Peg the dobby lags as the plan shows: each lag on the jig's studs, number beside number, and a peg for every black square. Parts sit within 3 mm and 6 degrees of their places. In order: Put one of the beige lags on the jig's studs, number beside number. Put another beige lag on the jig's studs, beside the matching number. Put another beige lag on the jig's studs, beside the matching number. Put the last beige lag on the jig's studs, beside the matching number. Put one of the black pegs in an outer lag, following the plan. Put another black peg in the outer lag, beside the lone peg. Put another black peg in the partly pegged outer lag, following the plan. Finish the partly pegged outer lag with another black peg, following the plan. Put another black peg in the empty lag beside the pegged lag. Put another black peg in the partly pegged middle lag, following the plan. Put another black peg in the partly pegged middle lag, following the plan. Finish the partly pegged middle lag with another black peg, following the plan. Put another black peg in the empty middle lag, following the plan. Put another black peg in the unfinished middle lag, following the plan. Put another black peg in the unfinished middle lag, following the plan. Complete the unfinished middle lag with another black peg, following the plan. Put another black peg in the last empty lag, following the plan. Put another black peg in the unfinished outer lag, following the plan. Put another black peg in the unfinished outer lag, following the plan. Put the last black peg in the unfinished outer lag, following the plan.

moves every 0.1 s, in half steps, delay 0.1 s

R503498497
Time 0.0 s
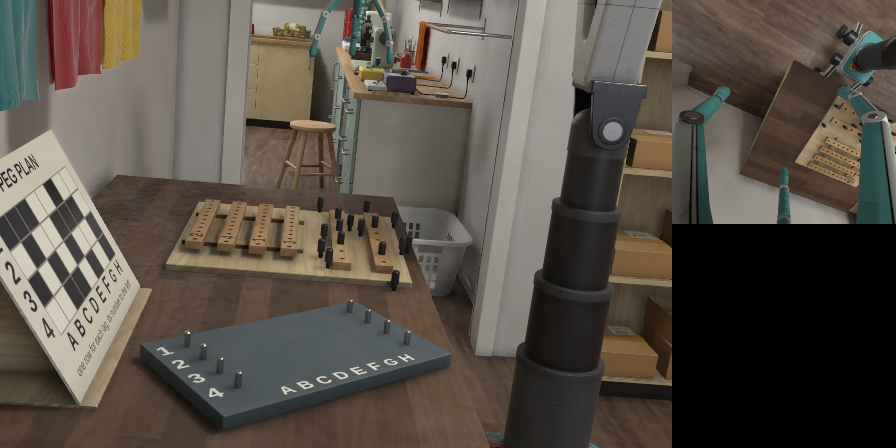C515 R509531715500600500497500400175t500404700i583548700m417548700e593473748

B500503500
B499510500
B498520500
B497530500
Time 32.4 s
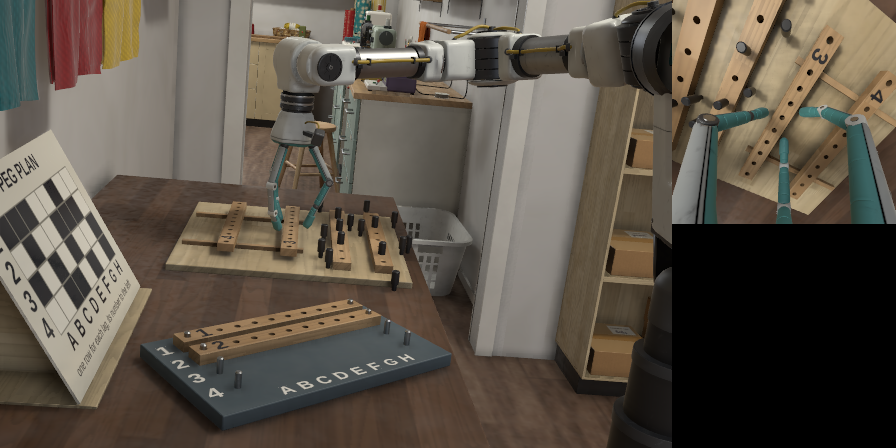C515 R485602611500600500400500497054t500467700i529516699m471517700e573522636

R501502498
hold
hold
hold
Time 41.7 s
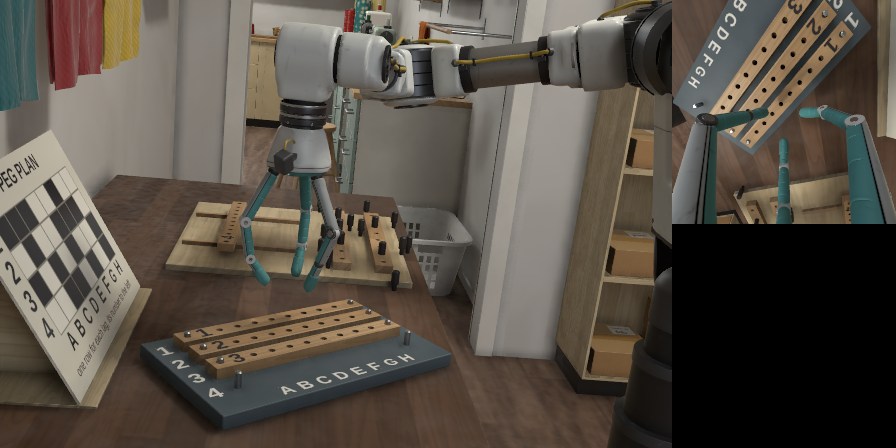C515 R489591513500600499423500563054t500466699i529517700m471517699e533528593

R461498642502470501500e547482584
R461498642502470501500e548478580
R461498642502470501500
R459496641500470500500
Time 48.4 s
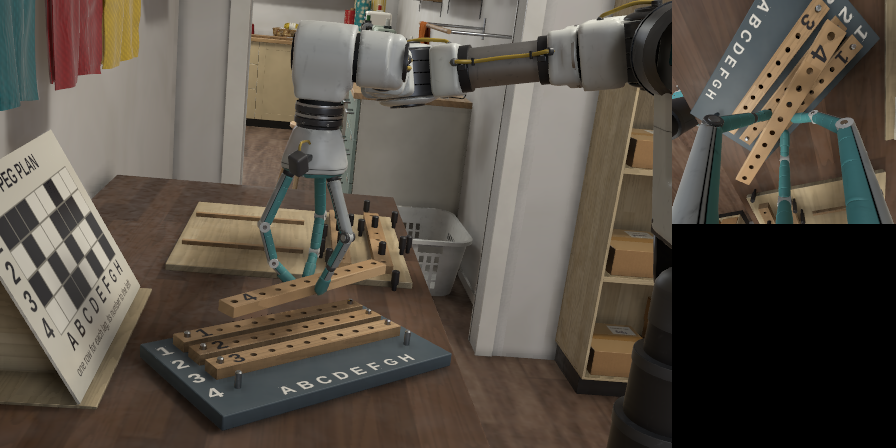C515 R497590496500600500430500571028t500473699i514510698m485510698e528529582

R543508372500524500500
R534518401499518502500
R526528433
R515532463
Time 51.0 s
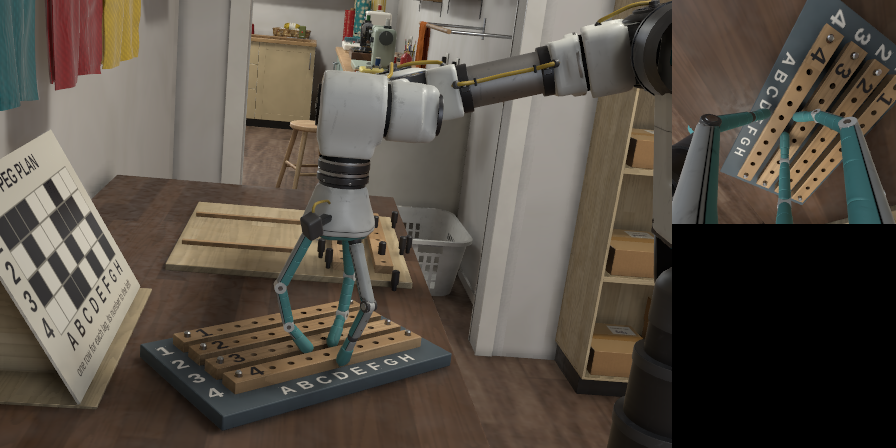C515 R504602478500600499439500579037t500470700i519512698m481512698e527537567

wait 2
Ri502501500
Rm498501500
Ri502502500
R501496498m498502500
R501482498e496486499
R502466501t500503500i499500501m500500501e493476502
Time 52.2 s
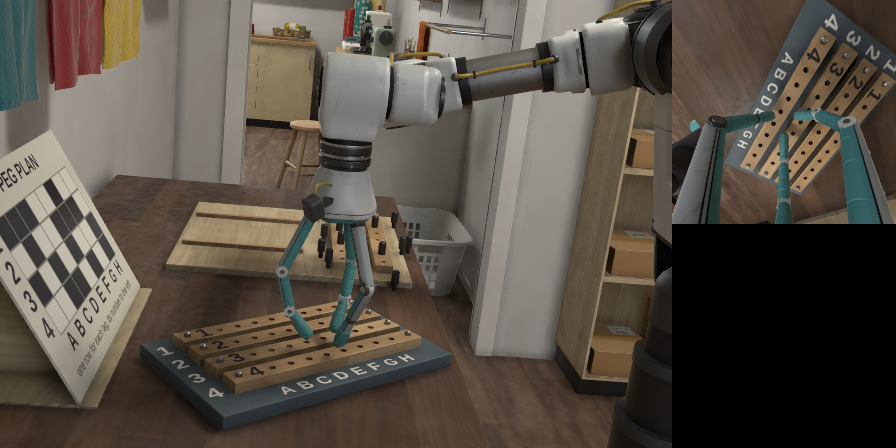C515 R504595480499600499439500579026t500481700i517510700m483510700e526532570

R504478622t500505499i494496498m506497498
R504488637t500501500i498499500m502499500
R505494643
R506496644e559488629
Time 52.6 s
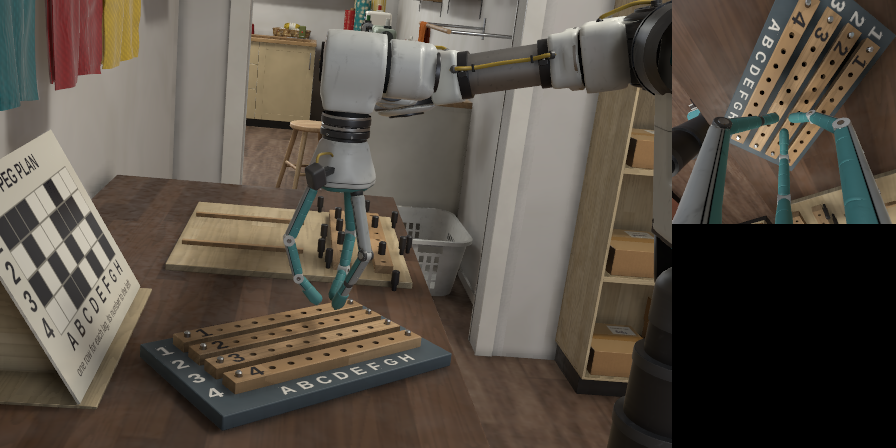C515 R504591498500600500439500579018t500484699i513507699m486508699e531531588

R506498644
R506498644
R505498646
R505498646
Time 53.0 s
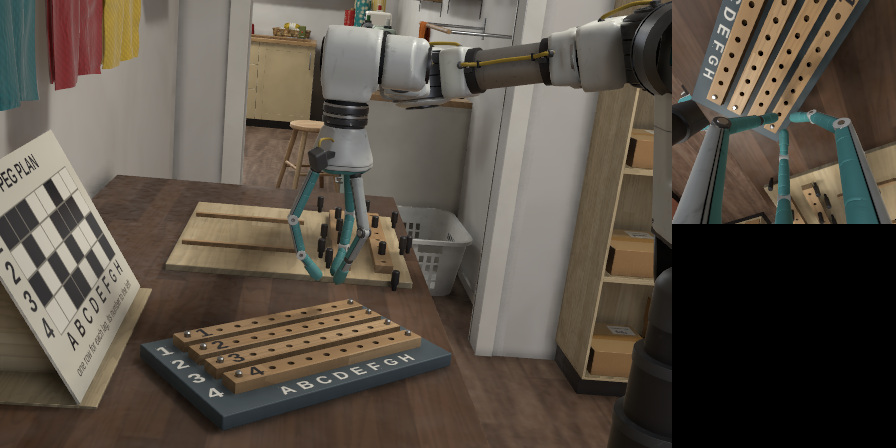C515 R504591521500600500439500579021t500483700i515508700m485509699e542529607

R505498646
R505498646
R503498644e594472590
R503498644
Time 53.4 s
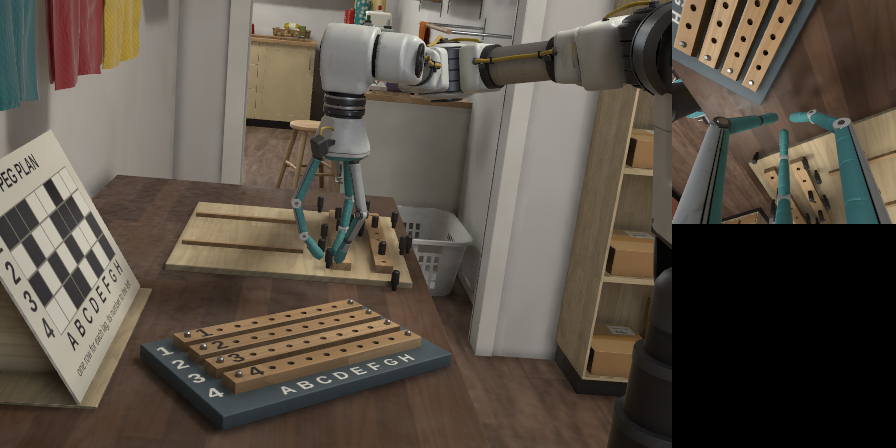C515 R504591544500600500439500579021t500483700i515508700m485509699e555527623

R504506637
R505514624
R506532595
R504546564
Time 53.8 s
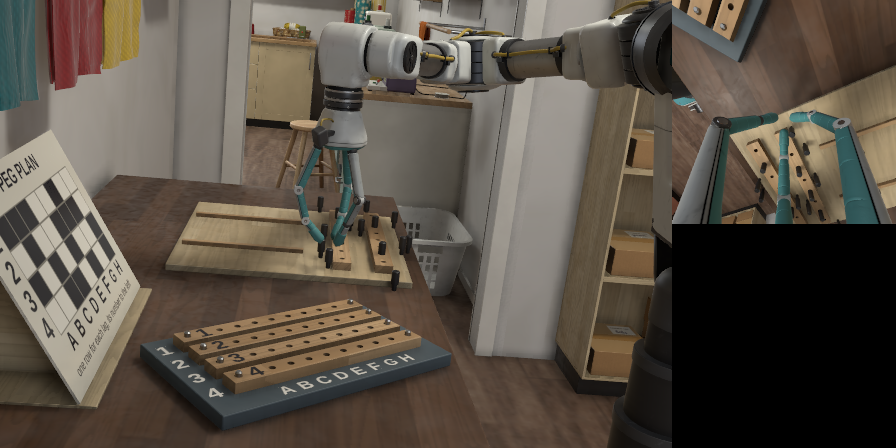C515 R504593565500600500439501579021t500483700i515508700m485509699e568524633

R503550531
R501546511
R502530501
hold
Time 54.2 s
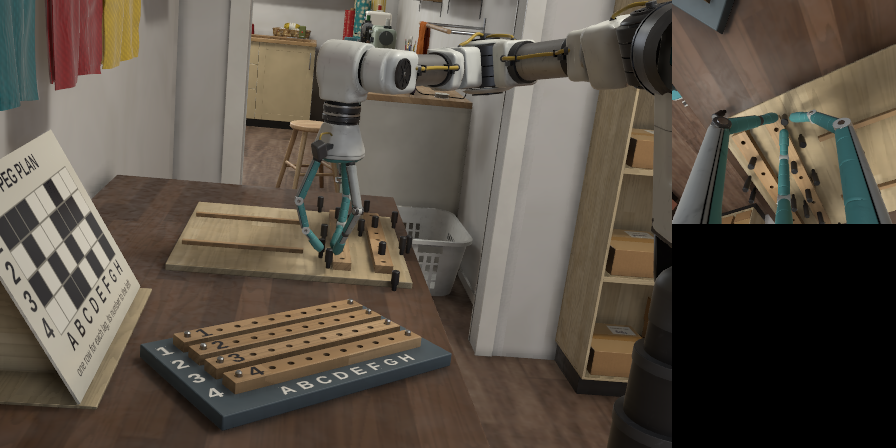C515 R504600571501600500439500579021t500483700i515508700m485509699e571526634

hold
R501498498
hold
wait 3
R500496497
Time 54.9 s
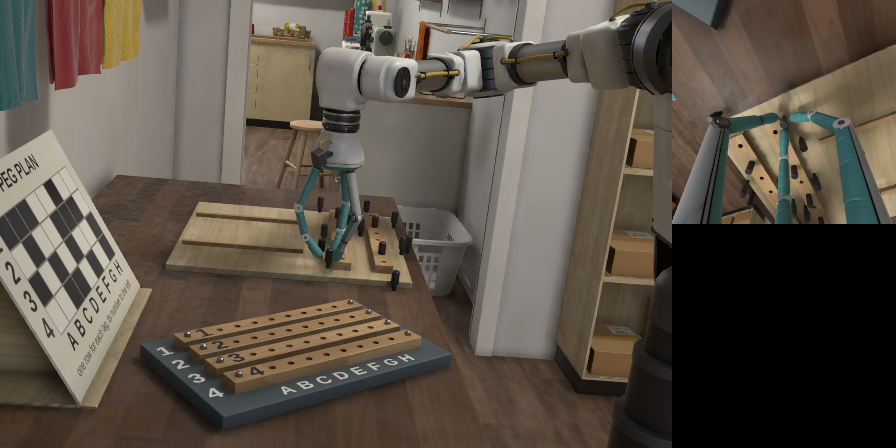C515 R504601571500600500439500579021t500483700i515508700m485509699e571526634

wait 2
Rt500505500i495497500m504497500
R501496498
Rt500506500i495497500m504497500
Rt500505500i495497500m505498500
Rt500506500i495497500m505498500
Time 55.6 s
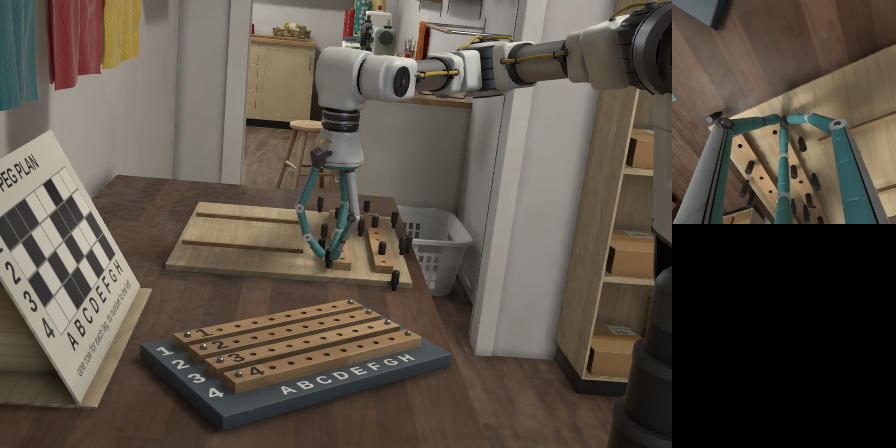C515 R504601571500600500439500579011t500488700i510506700m489506700e571526634

Rt500503499i495497498m504498499
Rt500507497i490494495m509494496
Rm509494495
R501490498
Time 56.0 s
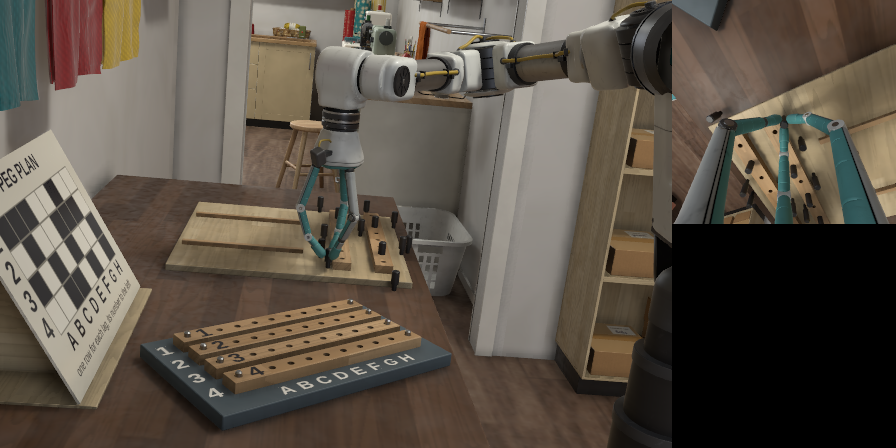C515 R504601571500600500439500579008t500490700i509505700m490506700e571526634

R501476498i491495496
R501454496
R499432489
R492424472
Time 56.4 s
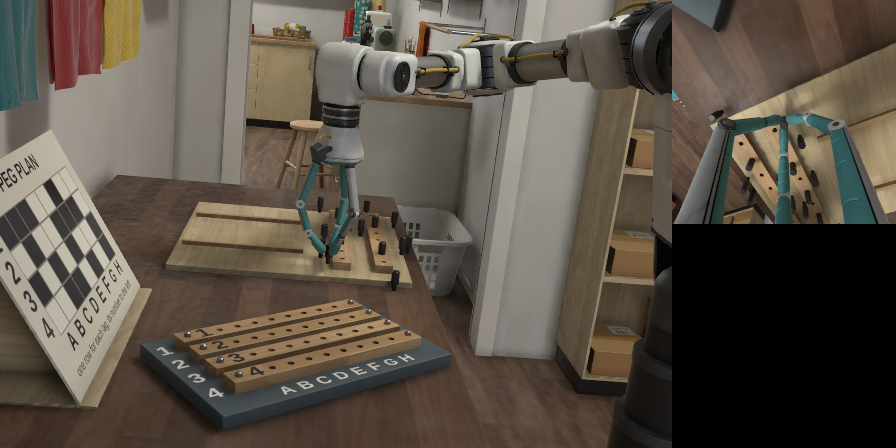C515 R504597571500600500439500579008t500490700i509505700m490506699e570524634

R480430443e453482476
R467448415e428490458
R457468390
R450484374
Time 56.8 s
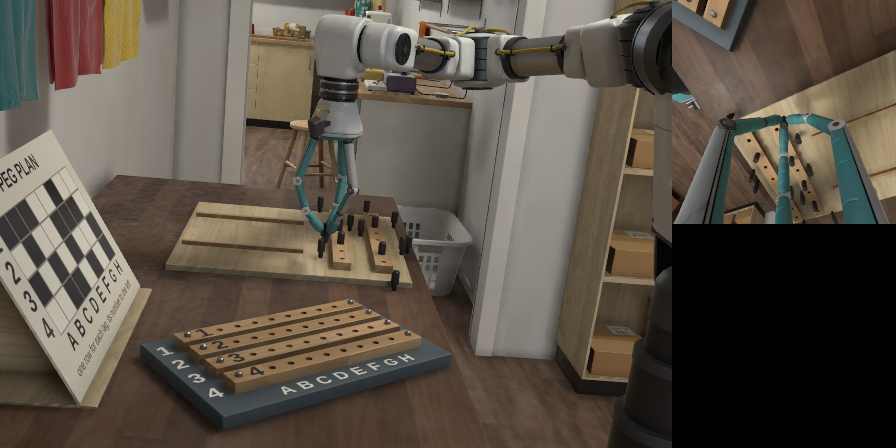C515 R500588563500600500439500579008t500490700i509505699m490506699e561522628

R446492365
R445494361
R445496361
R445498361e415506393
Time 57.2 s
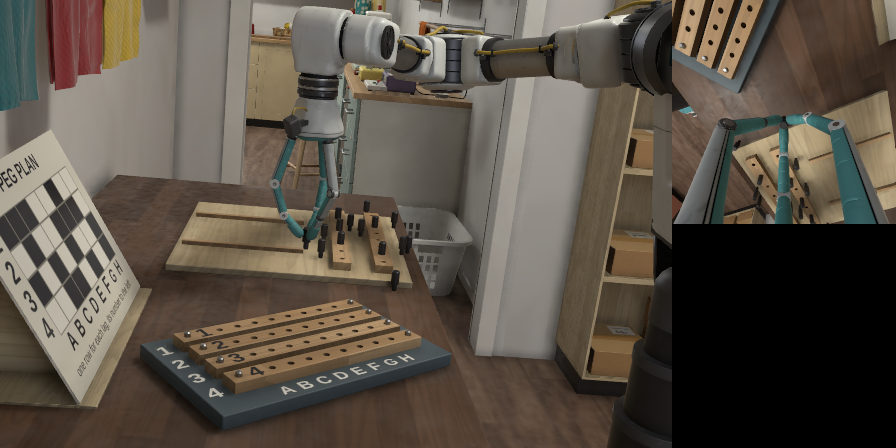C515 R492586543501600500439500579008t500490700i509505699m490506699e545525613

R445498361
R446498360
R446496360
R447498361
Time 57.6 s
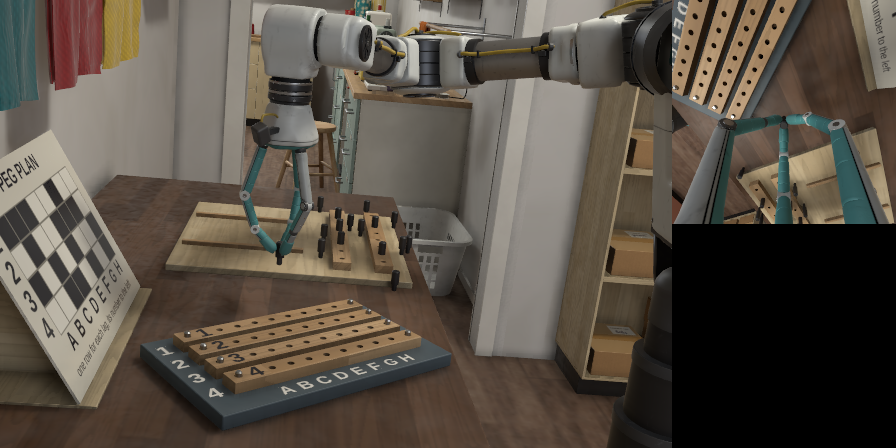C515 R483587521501600500439500579008t500490700i509505699m490506699e532525594

R446498363
R446500365e454490372
R448502372
R458510391
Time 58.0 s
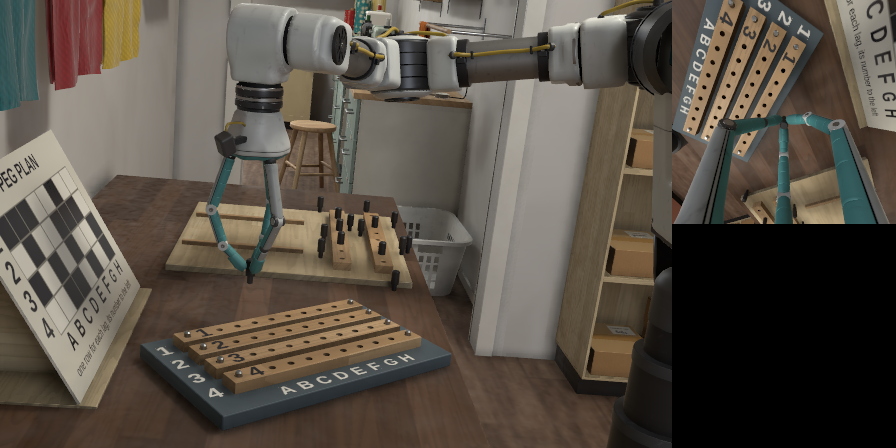C515 R475587500501600500439500579008t500490700i509505699m490506699e525524573

R472520421
R485526453
R493526478
R498520490
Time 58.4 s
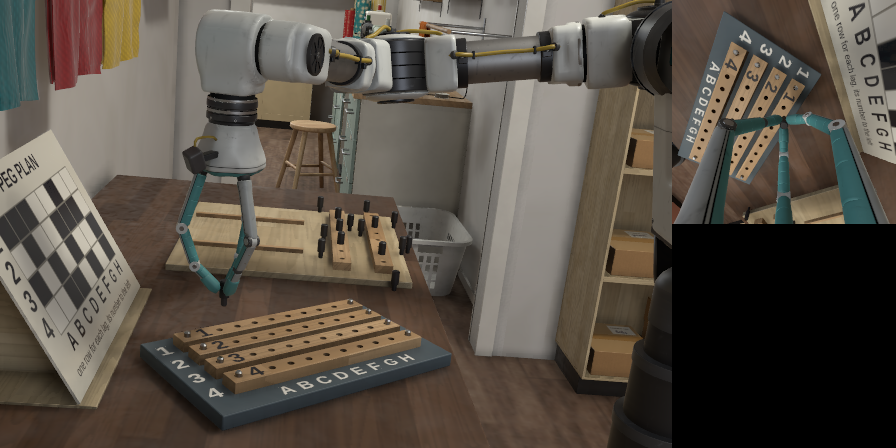C515 R470590488501600500439500579008t500490700i509505699m490506699e523525562

R501514496
R503508497499500502500
hold
hold
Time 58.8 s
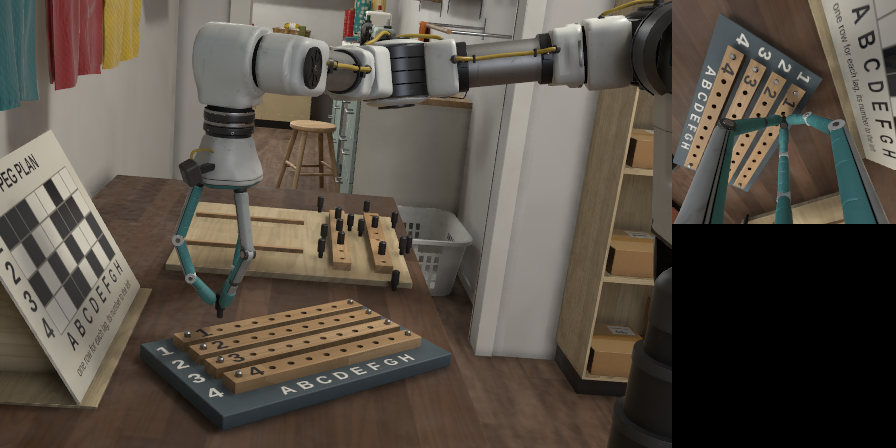C515 R470593487500600500439500579008t500490700i509505699m490506699e523526562

hold
R503502497
R503508497
R505512497
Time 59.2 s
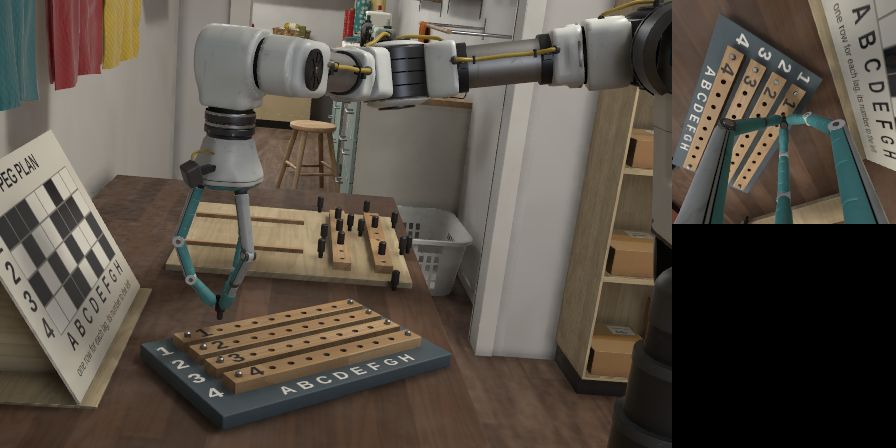C515 R470593487500600500439500579008t500490700i509505699m490506699e523527562

R505514497
R504518498
R503520497
R501522498
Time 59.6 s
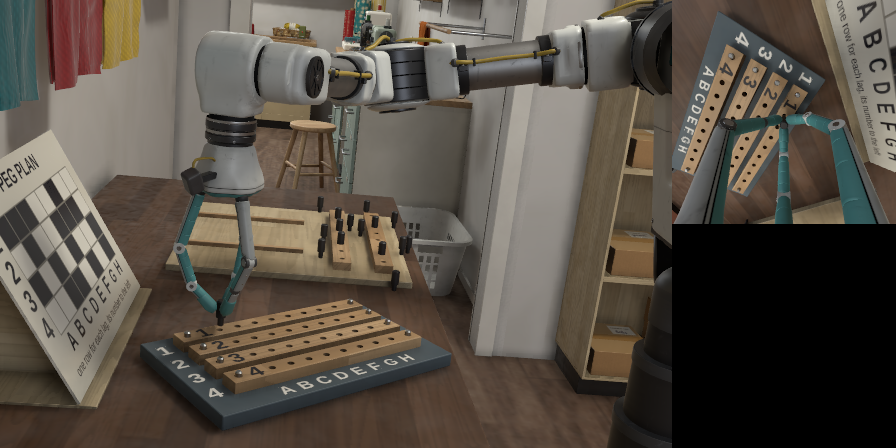C515 R471595487500600500439500579008t500490700i509505699m490506699e524528562

R503522497t500505498i494496498m507497498
Rt500502499i498499499m502499499
R503508497t500499500i501500500m499500500
Ri501501500m499500500
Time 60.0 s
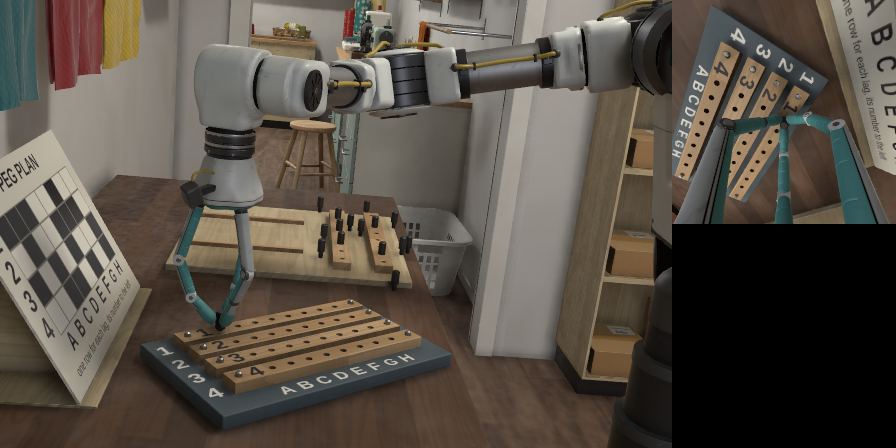C515 R471599487500600500439500579010t500490699i509506700m489506699e524530562

Rt500498500i501501500m498501500
Rt500497500i502501500m498501500
Rt500494500i504502500m496502500
Rt500496500m497502500
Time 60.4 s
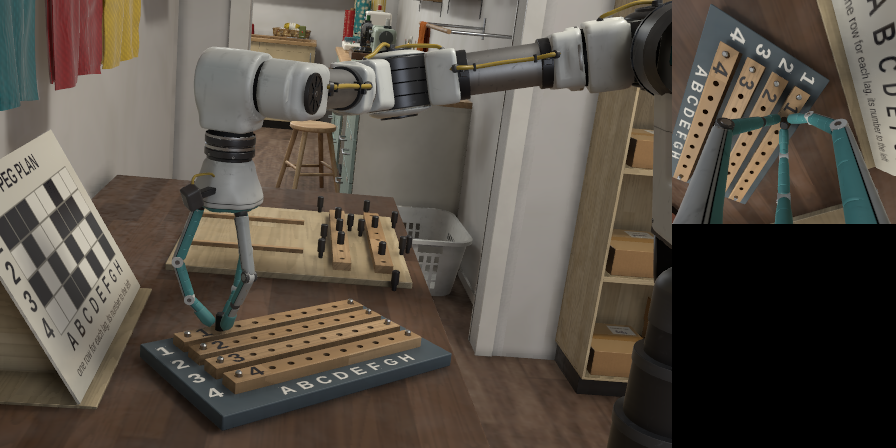C515 R470599487500600500439500579016t500485700i512507700m486508699e524530562

Rm499501500
hold
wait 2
R503480500
R503464503
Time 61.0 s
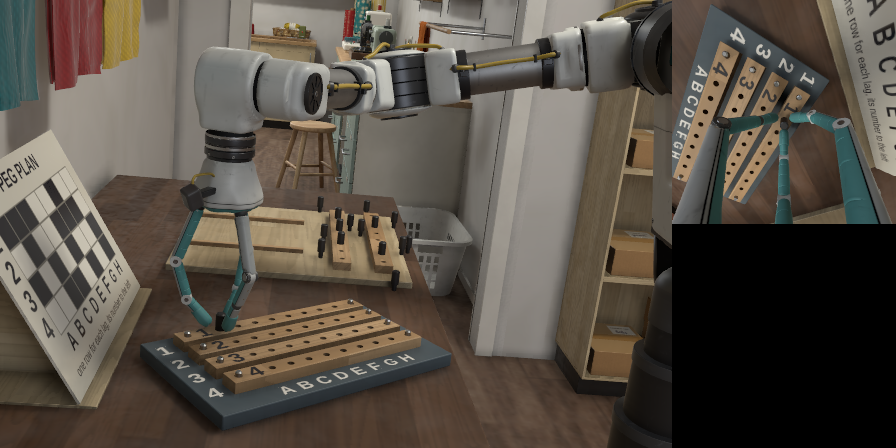C515 R471599487500600500439500579021t500483700i514508700m485509699e524530562

R507452514
R513454532e500476534
R524466565e510484569
R533476597e521494599
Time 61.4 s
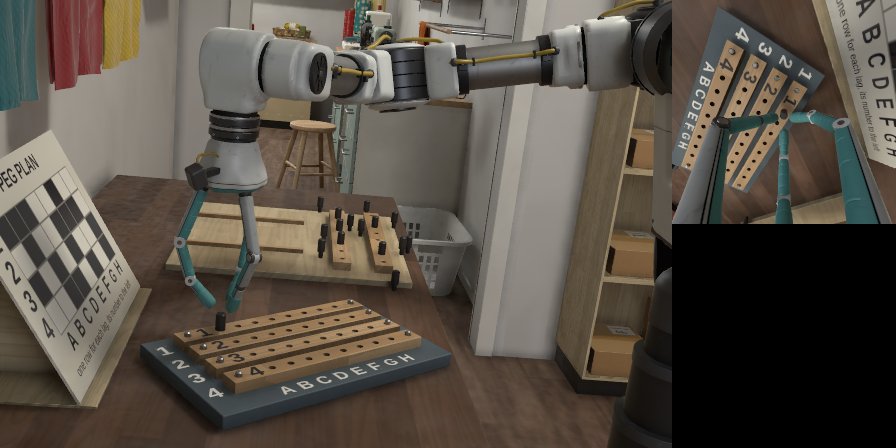C515 R472592491500600500439500579021t500483700i514508700m485509699e524527567

R541488624e534502623
R547494639e545504635
R550496645e555502636
R553498647e563500632
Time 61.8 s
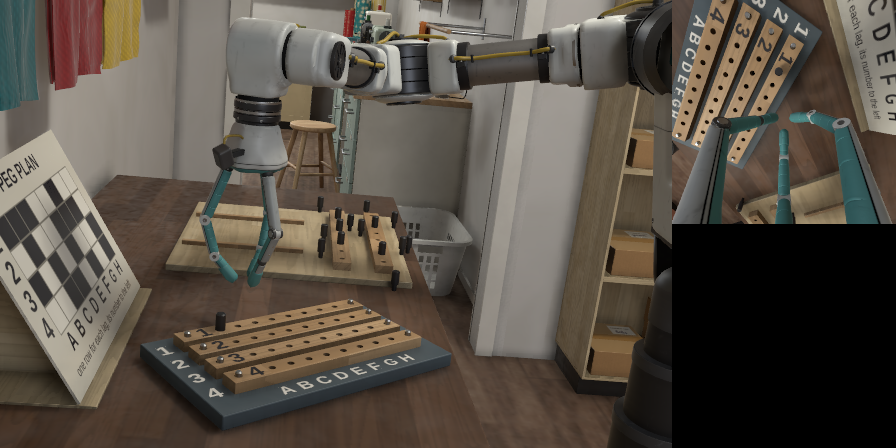C515 R478591511499600499439500579021t500483700i514508700m485509699e530527588

R553498647
R550498648
R550498648
R550498648
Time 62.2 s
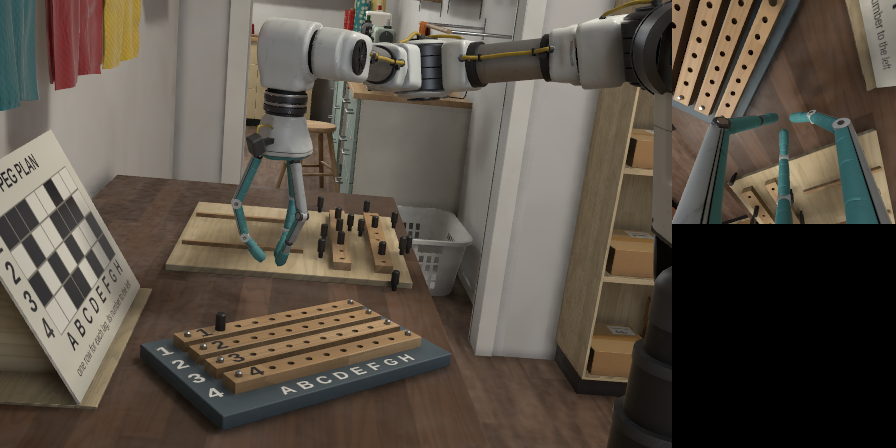C515 R485591535499600499439500579021t500483700i514508700m485509699e541527608

R552498646
R552496646e599480600
R552496646e604478594
R550498648e608476586
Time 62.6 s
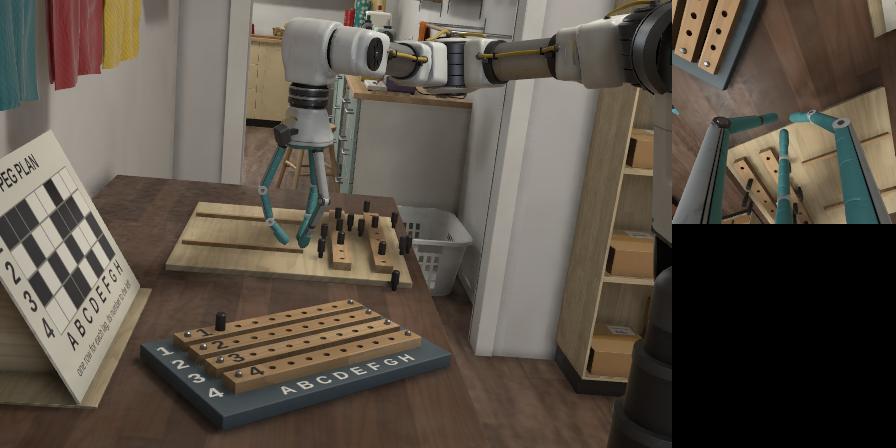C515 R492591558500600499439500579021t500483700i514508700m485509699e556524624

R550504642e606476576
R545512633
R537528602
R526544572
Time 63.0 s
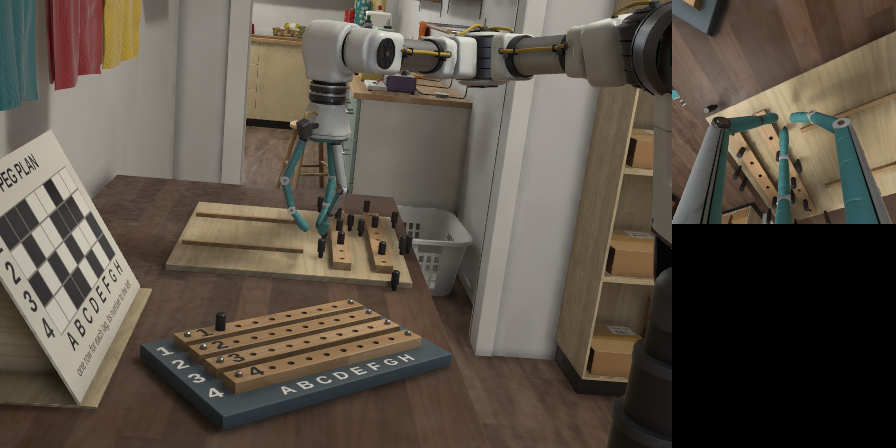C515 R499593579500600499439500579021t500483700i514508700m485509699e572521635

R516552537
R507548516
R503532505
hold
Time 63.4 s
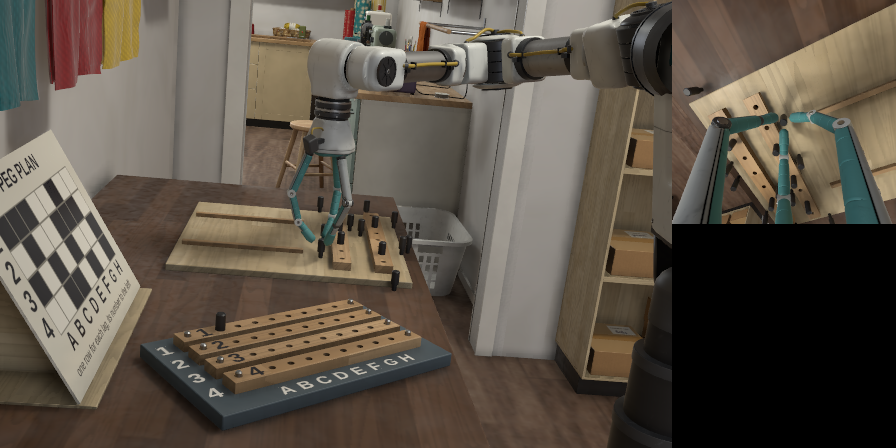C515 R501601585500600500439501579021t500483700i514508700m485509699e576523637

hold
hold
hold
Rt500503500i497498500m502499500
R503498497t500505500i495497500m504498500
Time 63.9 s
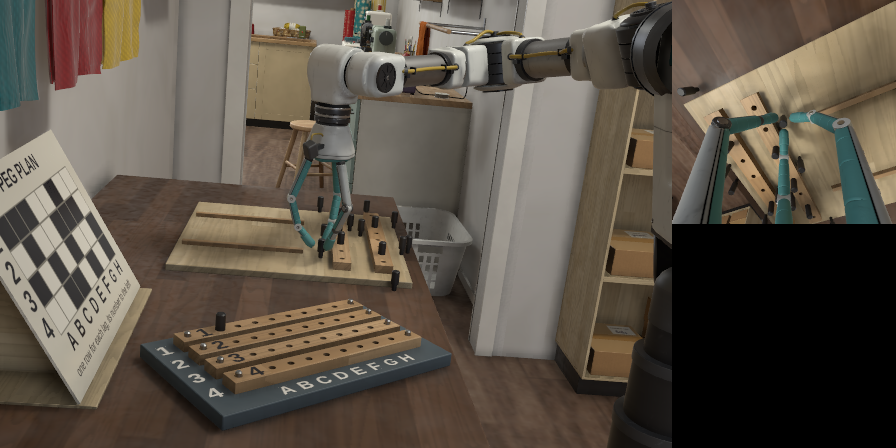C515 R500601585500600500439500579020t500484700i514508700m486508699e576523637

Rt500505500m504498500
Rt500505500i495497500m504497500
Rt500505500i495497500m504497500
Rt500501499i498499499m501499499
Rt500505498i493496497m507496497
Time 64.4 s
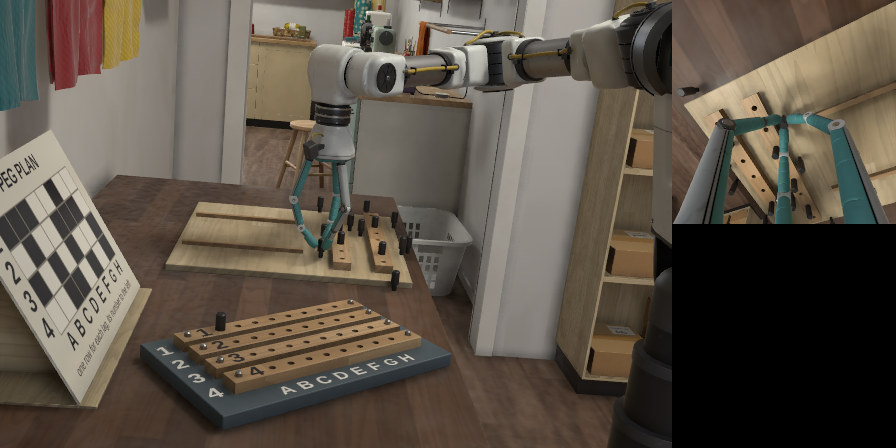C515 R501601584500600500439500579010t500489700i509506701m489506700e576523637

Rt500507497i490494495m509495496
R503494497i491494496
R503482497
R501464496
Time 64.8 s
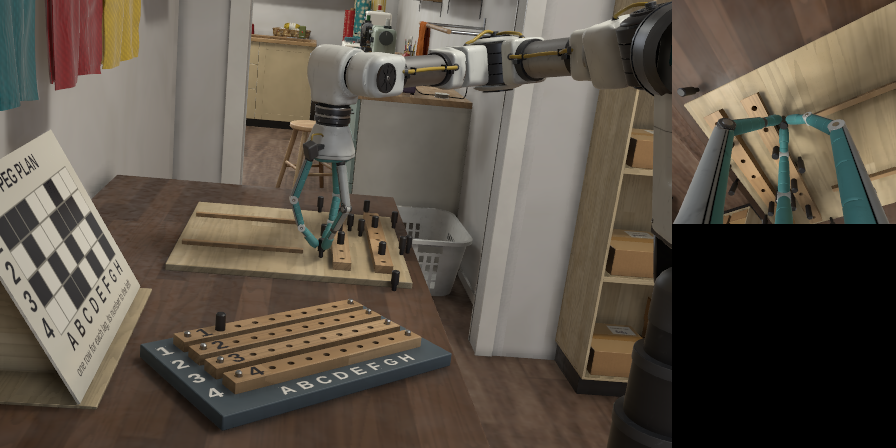C515 R501601584500600500439500579009t500490699i508505700m490506699e576523637

R498438490500502500500
R495420478500504500500
R487422450500508500500
R479438419501510498500
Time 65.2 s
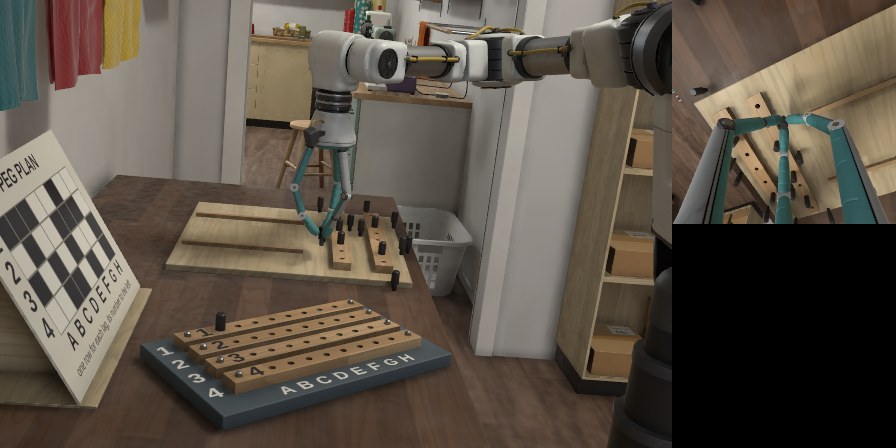C515 R500593583500600500440500580009t500490699i509505700m490506699e574521636

R469460388501514498500e417500453
R464480367501516498500
R463490355500518500500
R462496350500518500500
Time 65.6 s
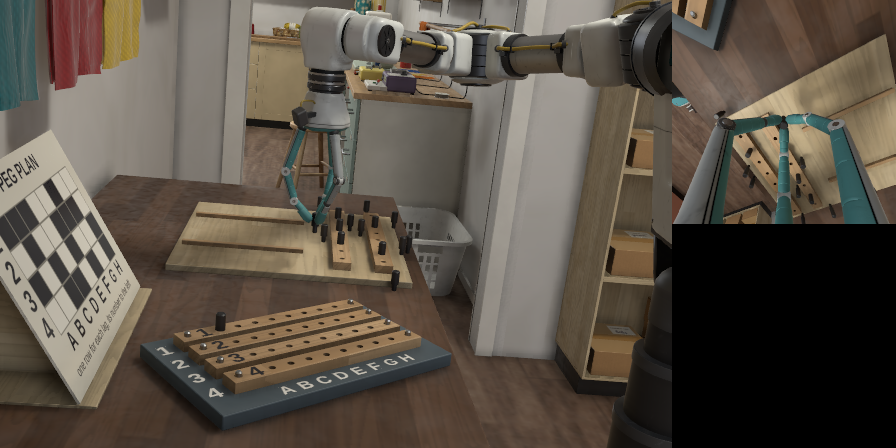C515 R496587566501600500446500584009t500490699i509505700m490506699e560522627

R461496349499518502500
R461498349500518503500
R461498349500518503500
R461498349502518501500e414508391
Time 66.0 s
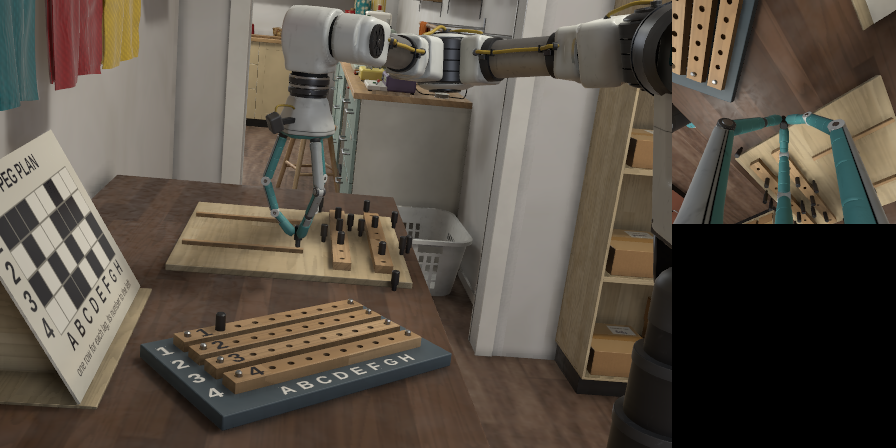C515 R489587543500600500454500589009t500490699i509505700m490506699e544525612

R461496349500518500500e420504385
R461496349499518502500e425502378
R461496349499518502500e433502375
R461498349499518502500i491496497m508494497e440502370
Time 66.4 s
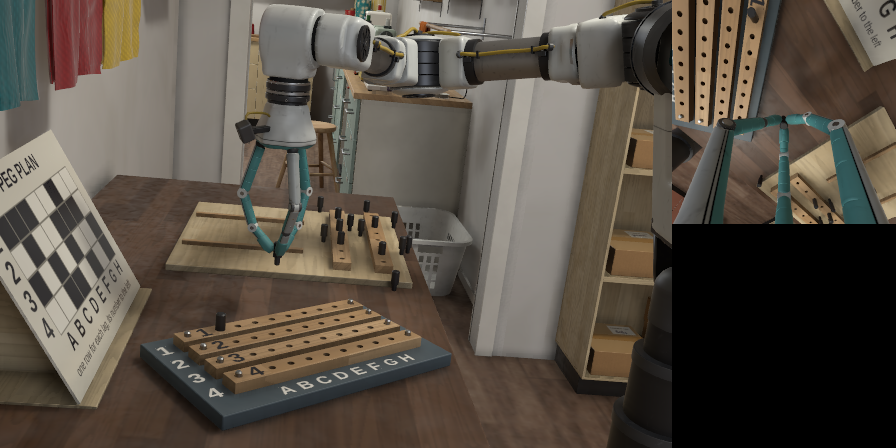C515 R483586520501600500463500593009t500490699i509505700m490506699e532525593

R463502355499518502500e448500372
R465506365500516503500
R473516396500512503500
R483524428
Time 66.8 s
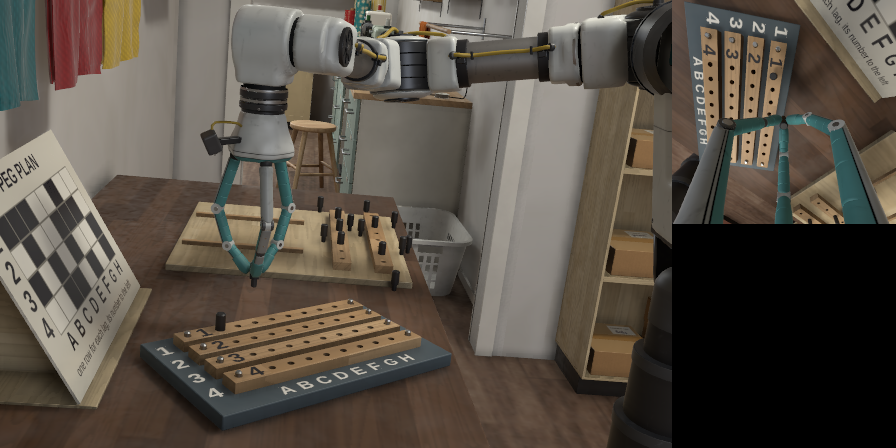C515 R477587498501600500472500596009t500490699i508505700m490506699e525525573

R493528462
R499524483
R500516494
R501510498
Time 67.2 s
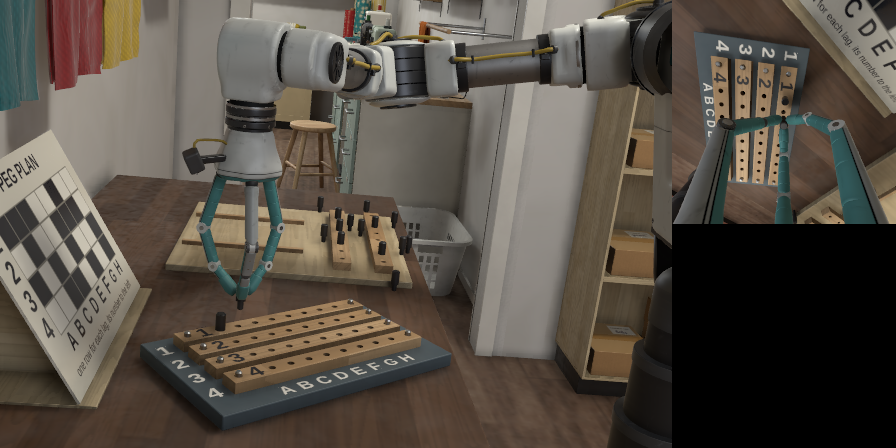C515 R476591491500600500474500597009t500490699i508505700m489506699e524527569

R501504498
hold
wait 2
Ri492495497m509495497
R501502498
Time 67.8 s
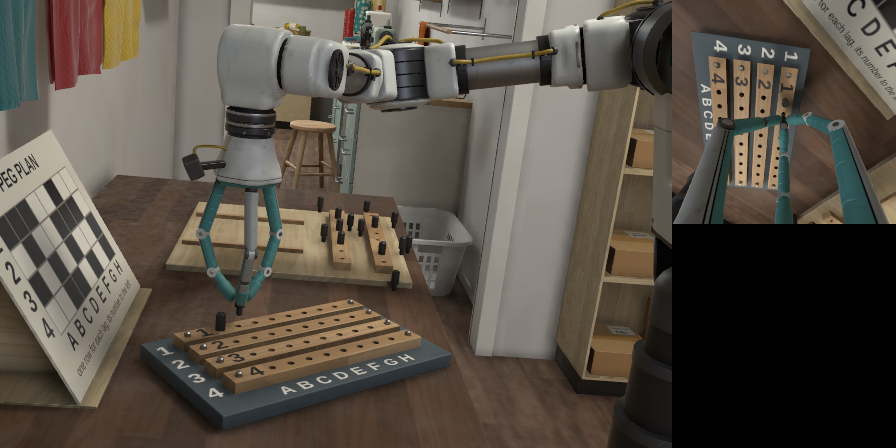C515 R476593491500600500474500597009t500490699i508505700m489506699e525528569

R501506498
R501512498
R503514497
R503518497
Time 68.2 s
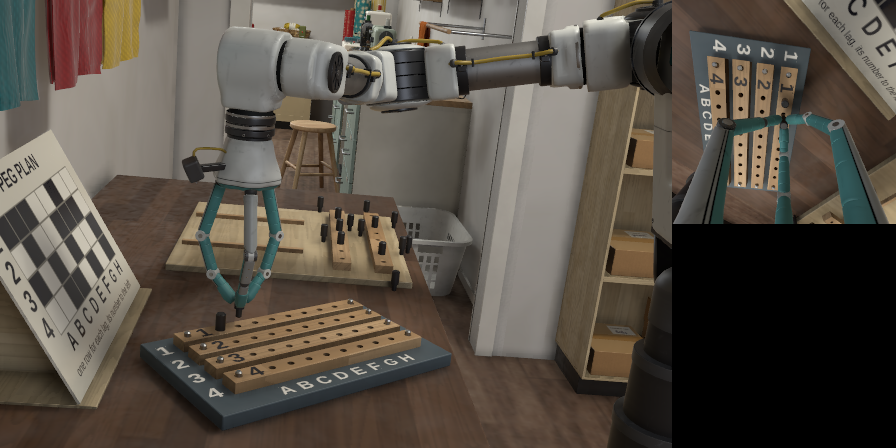C515 R475594491500600500474500597008t500490699i508505700m490506699e525529569

R503520497
R501522498
R501522498
R501518498t500503499i496497498m504498498
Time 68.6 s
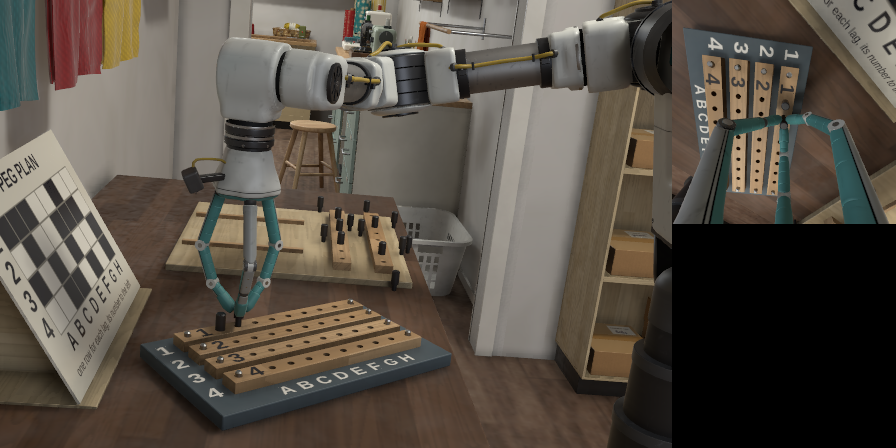C515 R475597491500600500474500597008t500490699i508505700m490506699e525531569

R503512497t500501500i499500500m500500501
Rt500499500i501501500m499500500
Rt500498500i501501500m499501500
R503500500t500497500i502501500m498501500
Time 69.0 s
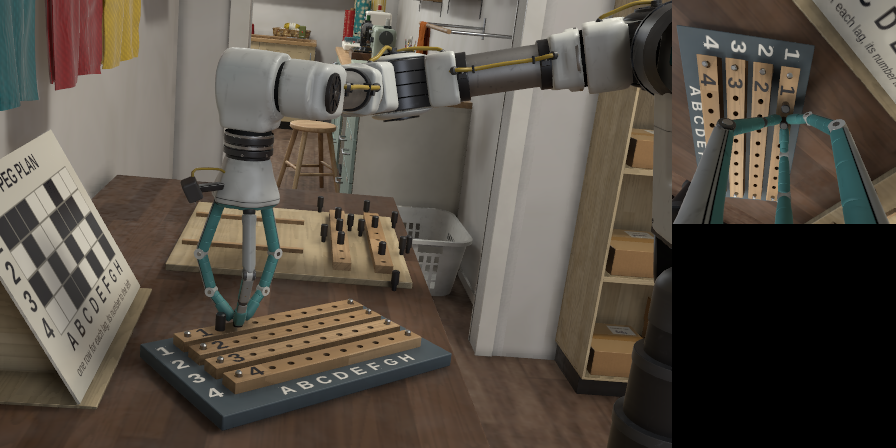C515 R475599491500600500474500597011t500488700i510506700m489507700e525531568

Rt500497500i502501500m497501500
Rt500497500i504502500m497501500
Rt500497500
hold
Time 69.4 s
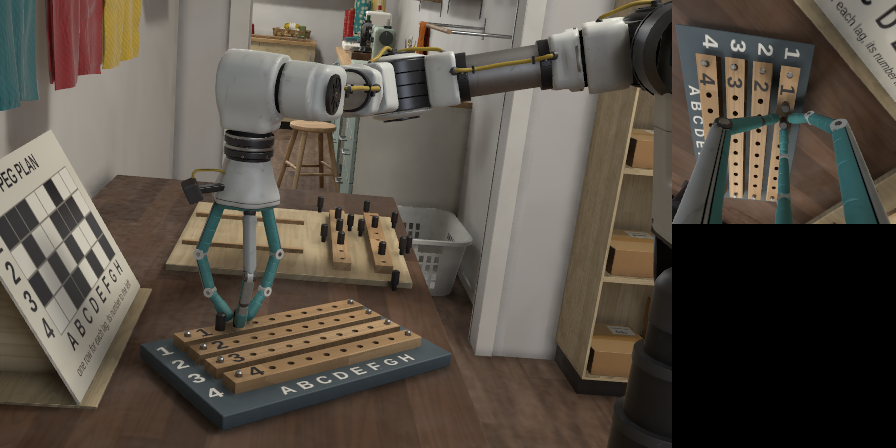C515 R476599491500600500474500597018t500485699i513508700m486508700e525532569

hold
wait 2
R501482498
R503466500
R508454509
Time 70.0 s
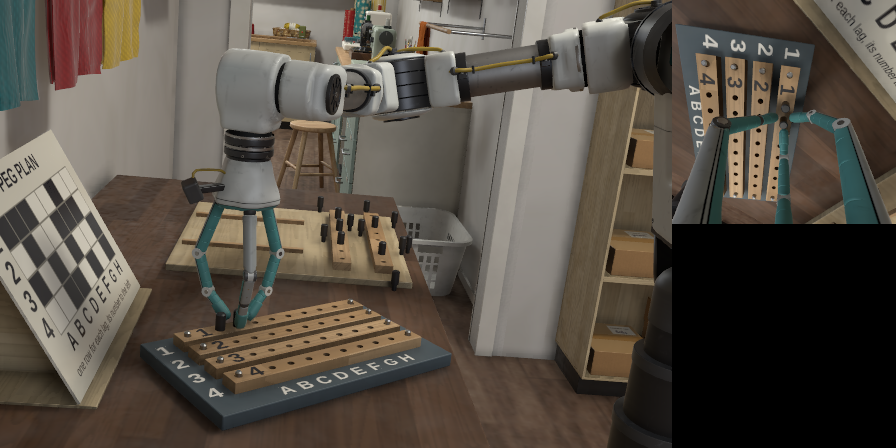C515 R475599491500600500474500597021t500483700i514508700m485508700e525531569

R516452524e501476530
R531462553e511482562
R548472580
R563486606
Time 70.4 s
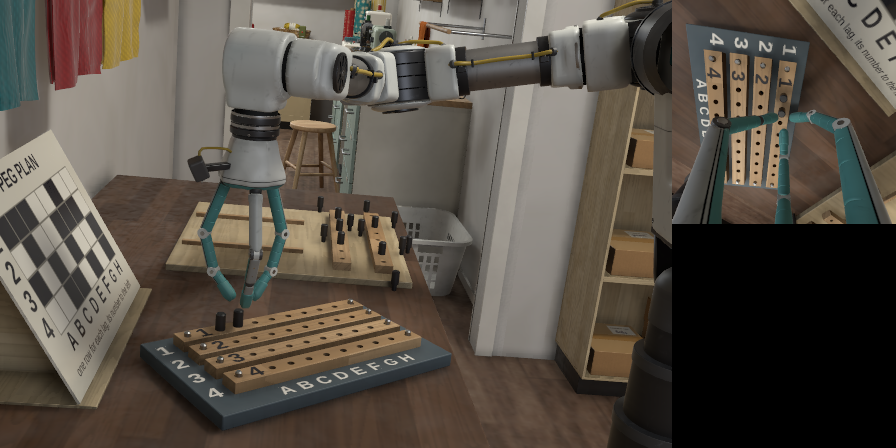C515 R478592496499600500474500597021t500483700i514508700m485508700e526528577

R571492620
R574496626
R576498627
R577498628e579494627
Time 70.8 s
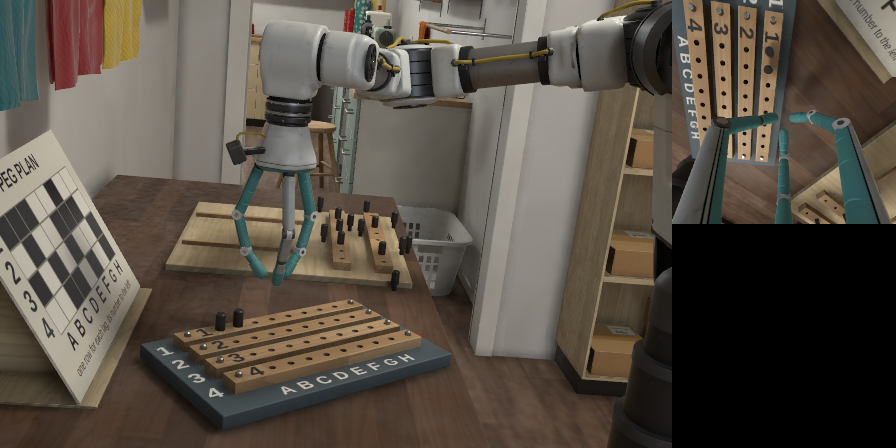C515 R488591515499600500474500597021t500483700i514508700m485508700e535529597

R577498628
R576498630
R577498628
R577498628
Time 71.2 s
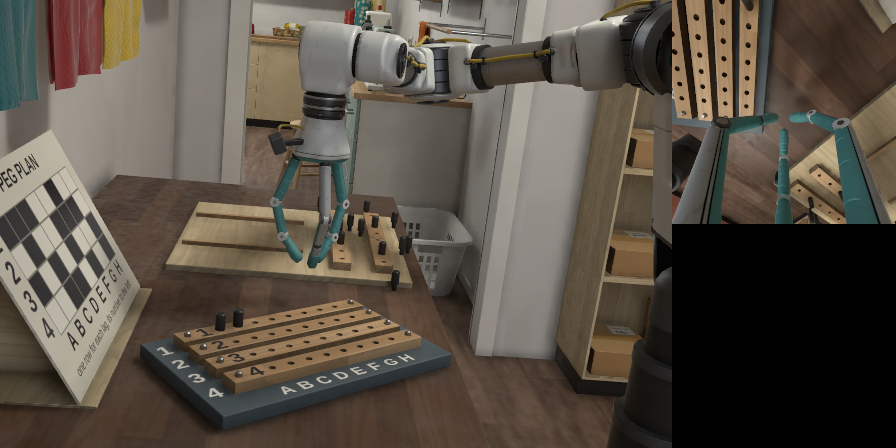C515 R499591535499600500474500596021t500483700i514508700m485508700e549528616

R577496628
R577498628
R576498630
R574498629
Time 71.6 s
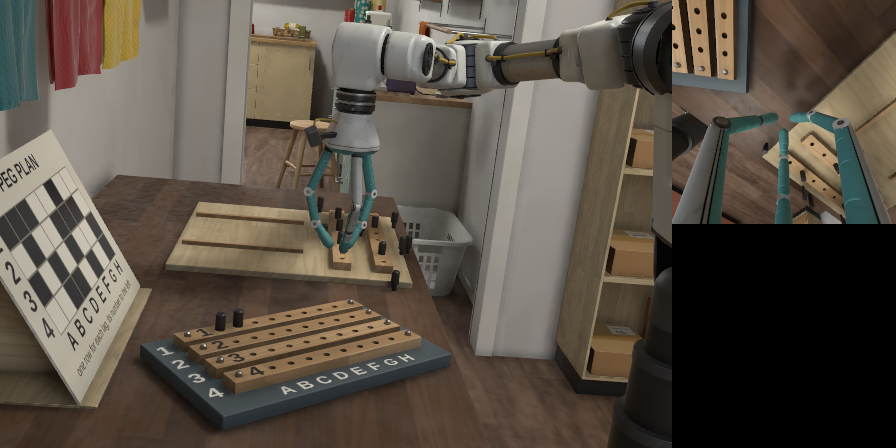C515 R510591556499600500474500597021t500483700i514508700m485508700e567525632

R574498629
R572504622
R567512612
R552528587
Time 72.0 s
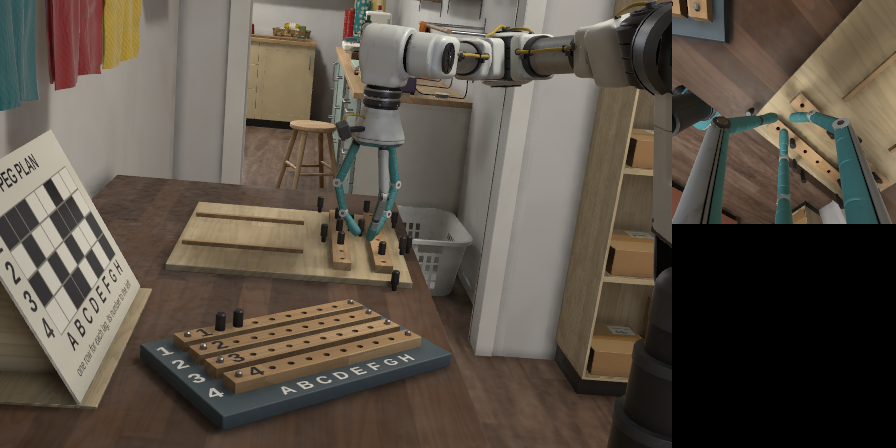C515 R521592576499600500474500597021t500483700i514508700m485508700e588519643

R536542559
R519546530
R510544513
R503530503
